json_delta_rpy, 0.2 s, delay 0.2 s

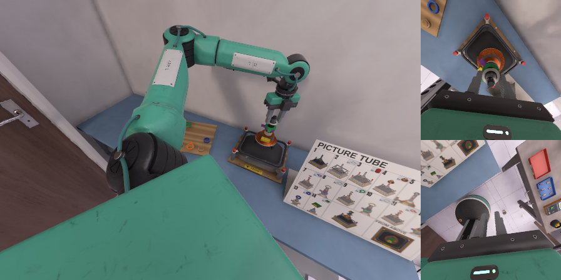R 454 -292 339, 1 0 -100, 17 -99 0, 18. L 569 334 263, 1 0 -100, 92 -39 1, 40. Base. Head 59 47. Camera 96 68 644, 35 59 -73, 86 -52 0

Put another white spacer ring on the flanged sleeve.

{"left": {"position": {"x": -0.2, "y": -0.3, "z": -2.9}, "grip": 0.27}}
